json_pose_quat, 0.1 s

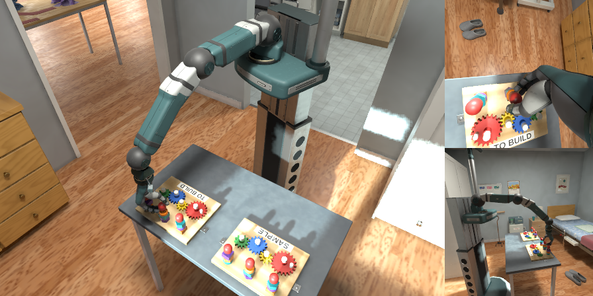R 649 152 104, -53 28 -80, 71 -37 -60, 35, tips 16 22 125, 21 71 126, 4 71 125. Base. Camera 852 863 1020, -42 -61 -67, -82 57 -2
{"arm": {"position": [0.649, 0.152, 0.104], "rotation": [0.271, -0.810, -0.493, 0.164], "gripper": 0.035, "thumb": [0.016, 0.022, 0.125], "index": [0.021, 0.071, 0.126], "middle": [0.004, 0.071, 0.125]}, "base": [0.000, 0.000, 0.000]}

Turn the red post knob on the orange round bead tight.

{"arm": {"position": [0.648, 0.154, 0.104], "rotation": [0.218, -0.652, -0.688, 0.230], "middle": [0.004, 0.072, 0.125]}}
